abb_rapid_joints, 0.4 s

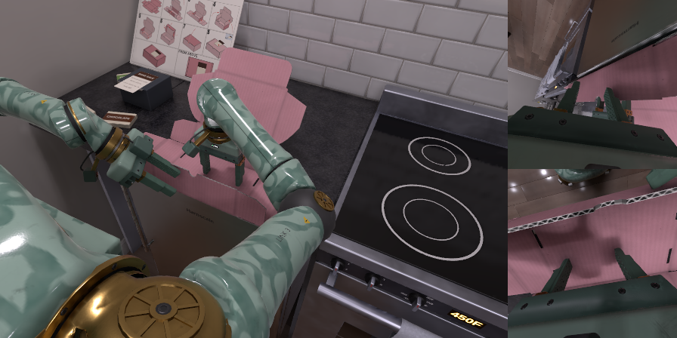R joints 73 14 -63 87 114 -136 116, 504 -50 15, 1 0 -100, 2 100 0, 80. L joints 84 43 -89 135 68 -62 53, 393 11 65, 31 -64 -70, 90 43 1, 46. Torso joints 306. Base. Camera 33 -332 548, 67 28 -68, 42 -91 3
T_ROB_R: MoveAbsJ [72.7,13.5,-63.4,87.2,113.7,-136.0,116.0], vmax, fine, tool0;
T_ROB_R: g_MoveTo 79.7;
T_ROB_L: MoveAbsJ [83.9,42.7,-88.8,135.5,67.8,-61.8,53.1], vmax, fine, tool0;
T_ROB_L: g_MoveTo 45.6;
Set_torso [306.1];
Set_base [0.0,0.0,0.0];

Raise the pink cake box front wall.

T_ROB_R: MoveAbsJ [71.4,13.5,-63.0,86.8,112.3,-135.5,114.7], vmax, fine, tool0;
T_ROB_R: g_MoveTo 80.0;
T_ROB_L: MoveAbsJ [81.6,50.7,-90.5,143.0,69.8,-58.3,48.8], vmax, fine, tool0;
T_ROB_L: g_MoveTo 42.7;
Set_base [-0.1,-0.1,0.0];
